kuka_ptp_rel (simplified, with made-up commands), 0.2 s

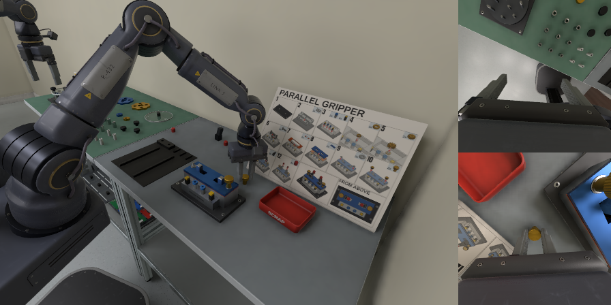R joints 3 47 -61 87 33 53 78, 410 -521 32, 0 0 -100, -59 81 0, 25. L joints -1 12 -3 93 -20 74 3, 434 296 230, 0 0 -100, 0 -100 0, 110. Torso joints 527. Base. Camera -172 -666 494, 80 28 -53, 35 -94 4

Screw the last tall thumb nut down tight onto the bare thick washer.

R: PTP_REL {A1 -5.09, A2 -6.58, A3 -0.78, A4 2.93, A5 -7.17, A6 1.49, A7 -9.99}
R: GRIP(0.4)
L: PTP_REL {A1 0.00, A2 -0.08, A3 0.00, A4 0.07, A5 0.00, A6 -0.01, A7 -0.01}
